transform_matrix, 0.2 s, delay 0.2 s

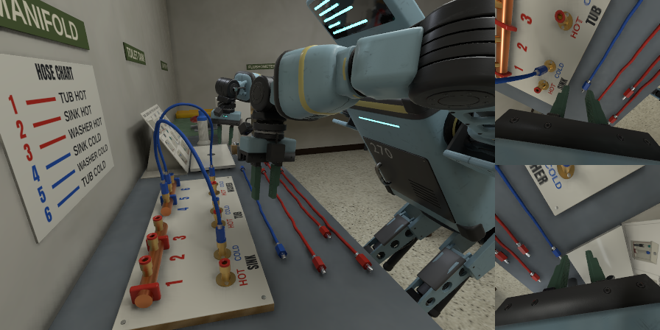R 568 -385 140, 11 -10 -99, 96 -23 13, 31. L 531 134 139, 12 10 -99, -96 -22 -14, 31. Base. Camera 649 643 380, -15 -94 -32, -98 18 -4
right matrix: 0.242 0.964 0.107 0.568 0.968 -0.232 -0.099 -0.385 -0.071 0.128 -0.989 0.140; gripper: 0.031
left matrix: 0.236 -0.964 0.124 0.531 -0.969 -0.225 0.100 0.134 -0.069 -0.144 -0.987 0.139; gripper: 0.031
base: 0.000 0.000 0.000

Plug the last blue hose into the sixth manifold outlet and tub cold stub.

right matrix: 0.126 0.992 0.028 0.528 0.924 -0.107 -0.366 -0.397 -0.360 0.072 -0.930 0.099
left matrix: 0.111 -0.993 0.040 0.517 -0.924 -0.089 0.371 0.153 -0.365 -0.078 -0.928 0.099
